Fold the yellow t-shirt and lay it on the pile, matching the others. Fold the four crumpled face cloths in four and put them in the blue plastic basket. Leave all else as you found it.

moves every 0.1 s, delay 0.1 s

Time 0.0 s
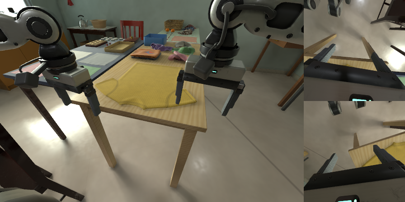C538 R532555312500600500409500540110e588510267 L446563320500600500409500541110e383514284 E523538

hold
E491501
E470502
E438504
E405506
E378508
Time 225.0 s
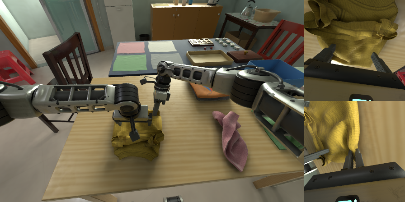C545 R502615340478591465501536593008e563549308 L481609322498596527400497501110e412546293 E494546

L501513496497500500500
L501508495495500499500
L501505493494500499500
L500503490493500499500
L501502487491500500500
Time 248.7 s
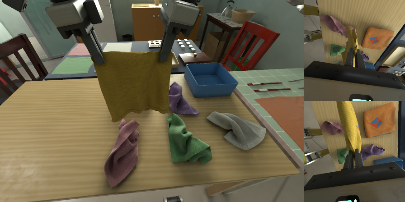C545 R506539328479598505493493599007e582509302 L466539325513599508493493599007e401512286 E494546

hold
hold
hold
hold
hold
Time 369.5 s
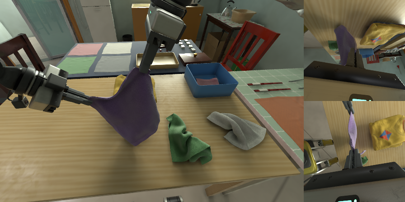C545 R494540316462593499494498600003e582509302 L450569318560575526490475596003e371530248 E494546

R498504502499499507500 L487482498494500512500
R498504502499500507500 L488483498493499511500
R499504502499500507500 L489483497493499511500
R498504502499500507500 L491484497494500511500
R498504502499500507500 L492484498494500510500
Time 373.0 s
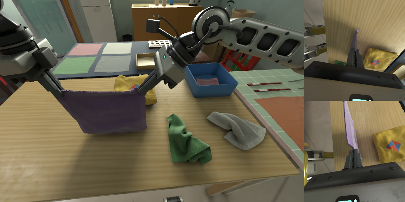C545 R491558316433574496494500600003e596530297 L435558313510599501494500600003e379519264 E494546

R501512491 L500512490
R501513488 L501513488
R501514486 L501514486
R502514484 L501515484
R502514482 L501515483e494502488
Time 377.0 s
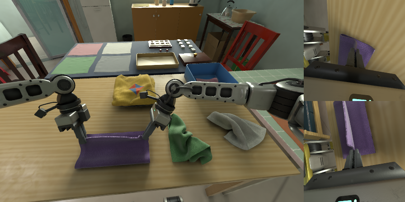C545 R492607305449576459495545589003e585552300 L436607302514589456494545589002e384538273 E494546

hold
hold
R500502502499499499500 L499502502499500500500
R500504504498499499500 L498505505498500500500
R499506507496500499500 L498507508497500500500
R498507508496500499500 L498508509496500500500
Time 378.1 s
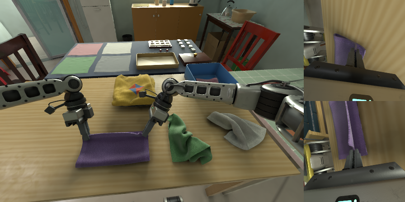C545 R491612311451573452495552585003e578555301 L435612308514585449495552585002e390542279 E494546

hold
L499500500
hold
R500500500500500500515 L500500500500500500516
R500499500 L500499500
R500499500500500500517 L500498500500500500517
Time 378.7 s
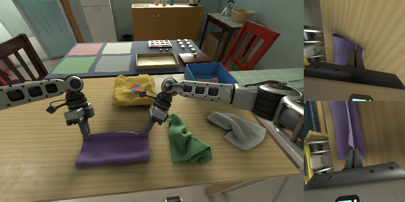C545 R491612311451573452495553585003e578556302 L435613309514584448495553585002e391542280 E494546

R500499500
hold
hold
hold
hold
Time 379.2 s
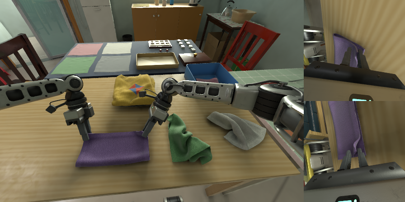C545 R491612311451573452495553585020e578555302 L435612309514584448495553585019e391542280 E494546

R500499500 L500500501
R503496503 L499497503
R505493506 L499493505500500500503
R507490508 L499489508
R508489508500500500503 L498487509500500500504
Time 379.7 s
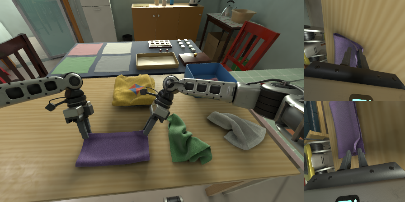C545 R493610313451573452495553585020e579555302 L435610310514584448495553585019e391541280 E494546

R508489507e504490502 L498486508e503491504
R506490506 L498487506500500500505
R503491504500501499500 L497488504
R500493501500502498504 L496490502
R497494499500504497500 L496490500502500499500
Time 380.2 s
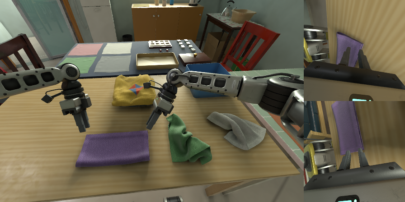C545 R496605316451573452496553585027e580551302 L433604314514584448495553585024e392538281 E494546

R495496498500506496503 L496491499503499498500
R493496496500509495500 L494491499504499498500
R491496496501511494503 L493491499505499498503
R489496495501513492500 L493491499506499497500
R488496495501514491503 L493492499506499497500
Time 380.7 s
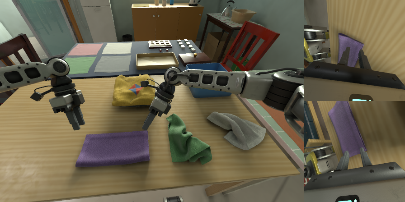C545 R492602315452578460514552584033e581547303 L430599313518587455495547588027e387536277 E494546

R488496495501514491500 L493493499506499497500
R489497495501515491500 L493493498506499497500
R489498495501516491500 L493494498507499497500
R488497495501515491505 L493494499507499497503
R488498495501515491500 L493494499506499497500
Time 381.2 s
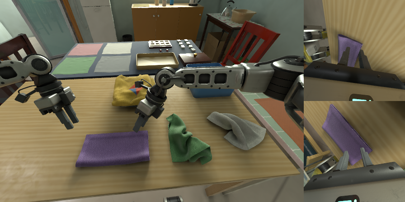C545 R485600312457587475546545577041e578541306 L427595313524591466496535593027e381534269 E494546

R489498496501515491500 L493495499506499497500
R489498496500516491500 L494495499506499497500
R489498495500516490505 L494495498506499497500
R489498495501515490500 L493496499506499497500
R489498495501515491500 L493496499506499497500
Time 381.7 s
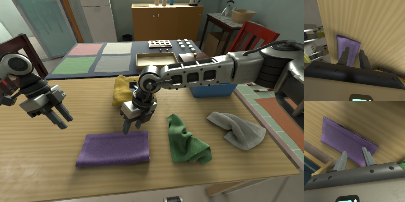C545 R479599309467594487573534560046e569534309 L423592312530593477496525597030e376533261 E494546

R488498495501515491500 L494496499506499497500
R489499495501515491504e471485502 L494496498506499497503
R488499494501515491500e471487501 L493496498506499497500e494497485
R488498494501516491500 L493495499506499497500
R488498495501516491500 L494496499507499497500
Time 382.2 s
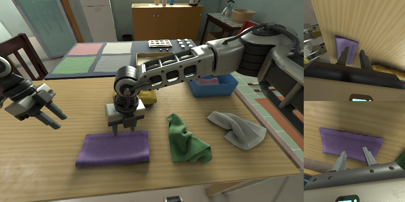C545 R473598306481598496591519537050e554527311 L419589311535593489495514599033e372532252 E494546

R488499495501515491504 L494497498507499497500
R488499494501513491500 L494497498506499497500
R489499494500512492500 L494497498505499497500
R490499495500511494500 L495498499505499497500
R492499496501508496500 L497499499504500498500
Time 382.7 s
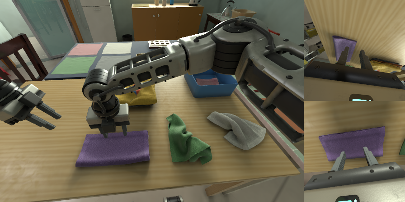C545 R466598304497600499599503512054e539524309 L416588311541591500494503600033e370531243 E494546

R496500498501504498500 L498499500
R499500500500501499500
hold
hold
R499505498
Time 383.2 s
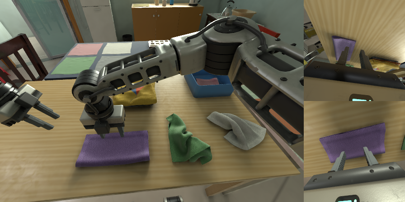C545 R465597303500600500600500506054e534523308 L415587310542591503494500600033e369531241 E494546

R498511496500500500503
R497515494
R496517493
R496518493
R496518493
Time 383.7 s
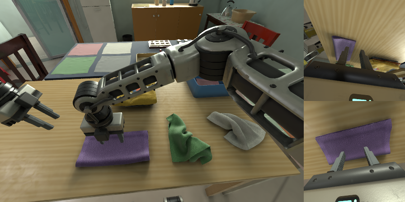C545 R463604300500600500600500506057e532526308 L415587310542591503494500600033e369531241 E494546

R497517495
R498515496
R499513499
R500511500
R500509500
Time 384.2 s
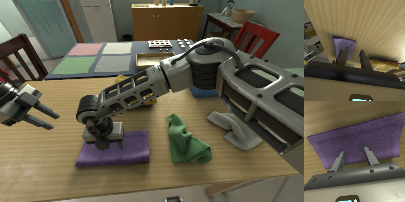C545 R462613298500600500600500506057e529531307 L415587311542591503494500600033e369531241 E494546

R500508500
R500507500
R500505500
R500503500
hold
hold
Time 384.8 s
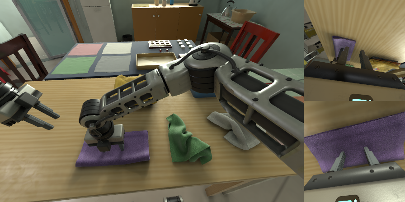C545 R462616298500600500600500506057e528534307 L415587311542591503494500600033e369531241 E494546

R500502500500500500490
R500502500500500500490
hold
R501503499500500500503
R501503499500500500493
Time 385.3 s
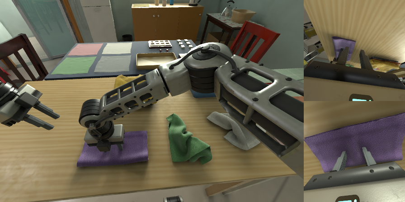C545 R462616298500600500600500506050e528534307 L415587311542591503494500600033e369531241 E494546

R501502500499500500490
R500502500
hold
hold
R500502500500500500492
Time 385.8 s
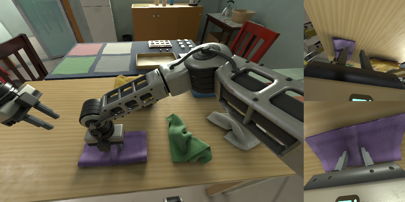C545 R462616298500600500600500506041e528534307 L415587311542591503494500600033e369531241 E494546

hold
R501503500500500500492
hold
hold
R501502500500500499492
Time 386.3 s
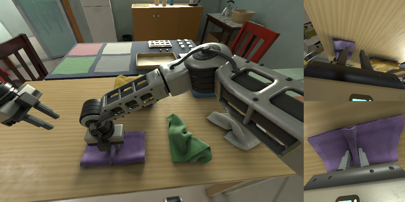C545 R462616298499600500600501506025e529534307 L415587311542591503494500600033e369531241 E494546

hold
hold
R500503500500500500491
R500503500500500500491
R500502499500500500494
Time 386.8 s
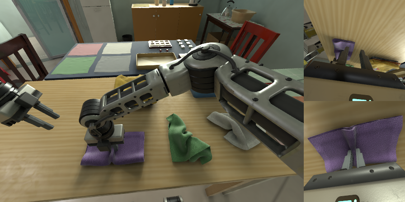C545 R462616299500600500600500506012e528534307 L415587311542591503494500600033e369531241 E494546

R500502499500500500494
R500503500500500500495
R500503500500500500495
R500503500500500500495
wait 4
R500498500
R500493500
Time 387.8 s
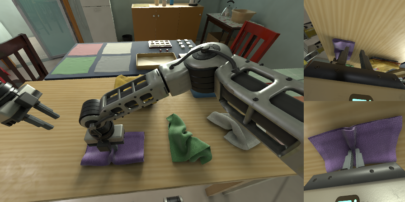C545 R462616299500600501600500506009e528534307 L415587311542591503494500600033e369531241 E494546

R500487500
R501482500
R501479501
R501478501
R500477501
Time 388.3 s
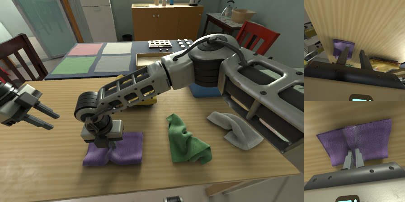C545 R462608298500600500600500506009e530529307 L415587310542591502494500600033e369531241 E494546

R500478501
R502478502499501500500
R504478504499502500500
R507476506500503500500
R509475507500504500500
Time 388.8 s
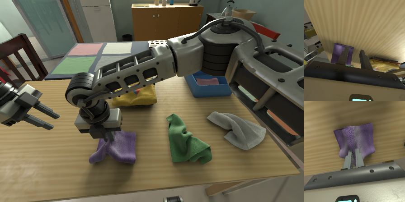C545 R463596300500600500600500505009e533523308 L415587310542591502494500600033e369531241 E494546

R511474509500505500500
R513475510500506499500
R514476511500507499500
R513477511500507500500
R512478510500506500500
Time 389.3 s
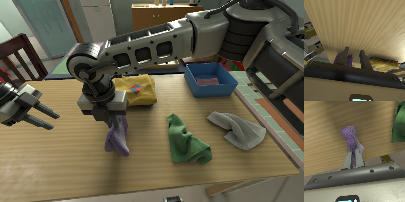C545 R470582305500600500600500495009e540515308 L415587310542591503494500600033e369531241 E494546

R511481509500505500500
R509486508500505500500
R507490505500504500500
R504495503
R501498501
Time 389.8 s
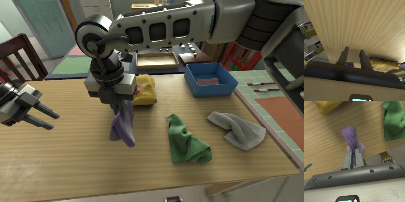C545 R475573309499600500599501486008e547510308 L415587310542591502494500600033e369531241 E494546

hold
hold
hold
hold
hold
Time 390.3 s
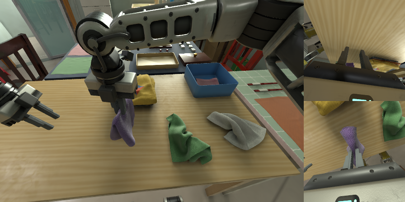C545 R475572309500600500599500486008e547510308 L415587310542591502494500600033e369531241 E494546

hold
hold
hold
hold
hold
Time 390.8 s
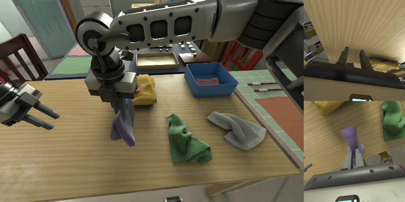C545 R475573309500600500599500486008e547510308 L415587310542591502494500600033e369531241 E494546

hold
hold
hold
hold
hold
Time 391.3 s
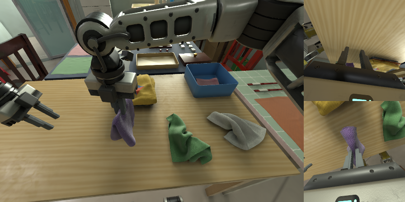C545 R475573309500600500599500486008e547510308 L415587310542591502494500600033e369531241 E494546

hold
hold
hold
hold
hold
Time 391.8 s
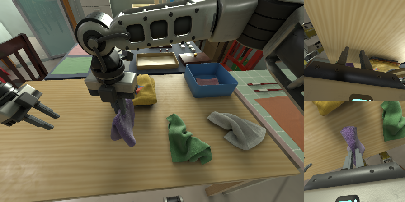C545 R475573309500600500599500486008e547510308 L415587310542591502494500600033e369531241 E494546

hold
hold
R506498504500503500500
R512495508501506500500
R517493511501508500500
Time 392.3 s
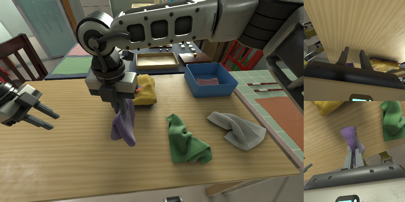C545 R476572310500600500599500484008e548510308 L415588310542591503494500600033e369531241 E494546

R520492513501509500500
R523491515502510500500
R526489518503512500500e525490496
R529489520503513500500e526491495
R531489521502513501500e528493494
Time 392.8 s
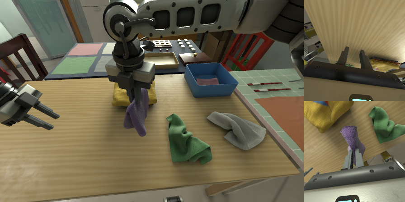C545 R488568317499600504594502467008e560507307 L415588310542591503494500600033e369531241 E494546

R532489523503514501500
R534489524503514501500
R535489525503514501500
R535489526504515501500
R535490527504515501500
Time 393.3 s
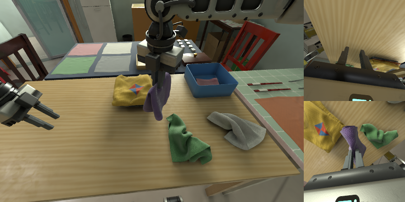C545 R506562330499600509583506444008e575504303 L415588310542591502494500600033e369531241 E494546

R535491527504514502500
R534493527504513502500
R533494527504512502500
R531496526504511502500
R530497526504511502500
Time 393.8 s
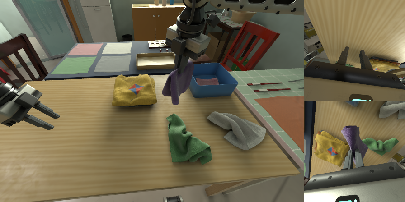C545 R525557344499599517566513426008e587505298 L415588310542591503494500600033e369531241 E494546

R529499526505511502500
R529500527505510503500
R530501528505510504500
R531501530506511504500
R532501532507512504500e509504495
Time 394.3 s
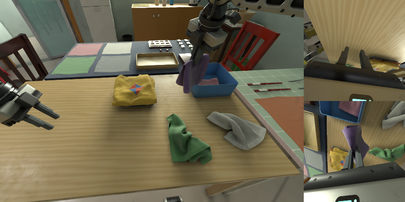C545 R542557358497597525549523416008e595508294 L415588310542591503494500600033e369531241 E494546

R532502533507512505500e507504496
R532502533507511505500
R532503533508511505500
R530502533508511505500
R529503532508510505500
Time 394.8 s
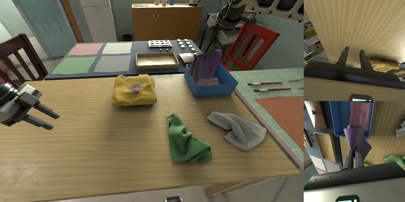C545 R559558376496592538528538412008e598512293 L415587310542591502494500600033e369531241 E494546

R527503531508509504500
R525504529508509504500
R520503527508507504500
R517504525508506503500
R514504522507504502500
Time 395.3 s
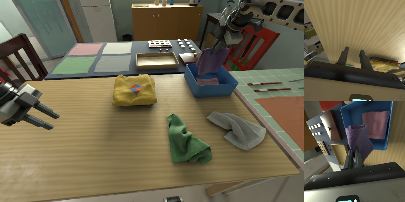C545 R574560392496586551510551415007e597516295 L415587310542591503494500600033e369531241 E494546

R510505519507502502500
R507506517507501501500
R504507515507501500500
R503510513507501500500
R503512511506500501500
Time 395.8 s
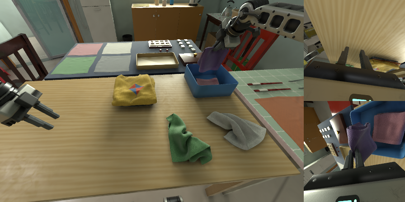C545 R579563402496579561505561421007e595521297 L415587310542591503494500600033e369531241 E494546

R503515510506500501500
R502515510507500501500
R502515510506500500500
R501513509505500500500
R499512509505500501500
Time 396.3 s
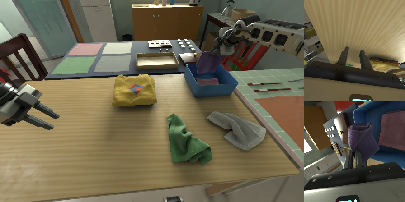C545 R581571408496572570505570428007e594526298 L415587310542591503494500600033e369531241 E494546

R499513509505500501500
R499513509506500500500
R499513508505500500500
R500513507504500500500
R500511507504500500500
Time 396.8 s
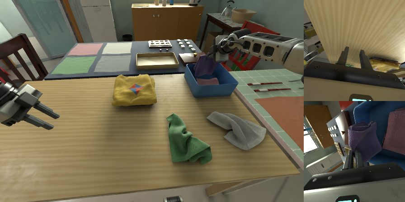C545 R580578412495565576504576435007e592532300 L415587310542591502494500600033e369531241 E494546

R500508506504500500500
R500505504
R500503502
R500501501501500501500
hold
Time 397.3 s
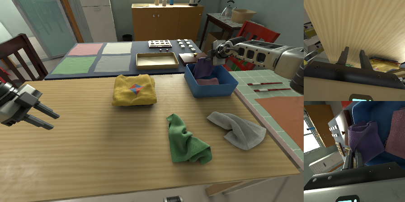C545 R580582415495562578504578438007e589535301 L415587310542591502494500600033e369531241 E494546

R500500500
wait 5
R500501499500500500500
R500503498499500500500
R501505496498500499500
R501506494498500499500
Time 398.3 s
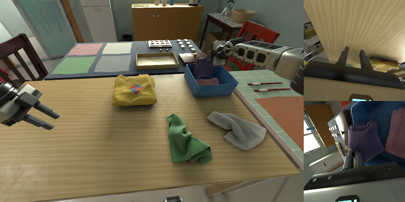C545 R580583414495562578504578438007e590535301 L415587310542591502494500600033e369531241 E494546

R502506494498500500500
R502506493498500500500
R501506492497500500500
R500505492497500500500
R501505492497500500500
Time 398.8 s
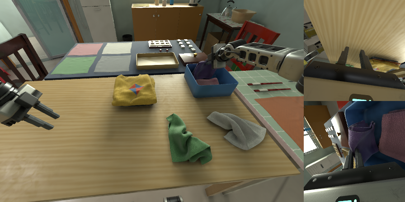C545 R581586411495566575504575434007e592535299 L415587310542591502494500600033e369531241 E494546

R502505491496500500500
R501504490496500499500
R501504489496500499500
R501505489496500500500e506495496
R501506490496500500500e504495498
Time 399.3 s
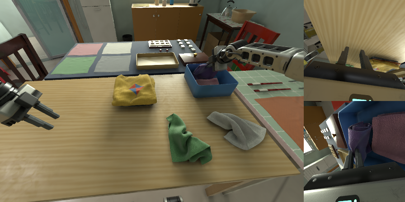C545 R581588406496571570505571429007e595534297 L415587310542591502494500600033e369531241 E494546

R501506490496500500500
R501507490497500500500
R501508490497500500500
R500508490497500499500
R501508490497500499500
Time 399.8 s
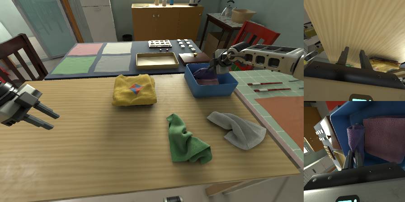C545 R582592400496575566504566425007e598532296 L415587310542591502494500600033e369531241 E494546

R501507490497500500500
R501508491
R500508491498500500500
R500508491497499500500
R501508491
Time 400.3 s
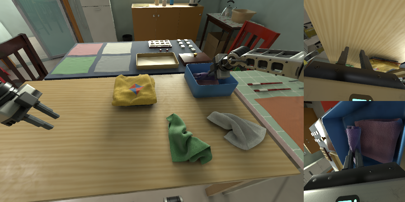C545 R582596395496577563505563423007e601533293 L415587310542591502494500600033e369531241 E494546

R501508491498500500500
R501508491
R501508491498500499500
R500508491497500500500
R500507493
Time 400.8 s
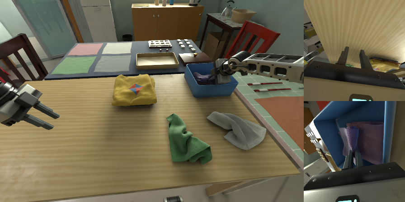C545 R582601390496579561505561421007e603533291 L415587311542591502494500600033e369531241 E494546

R500506494498500500500
R501505495
R501504496
hold
hold
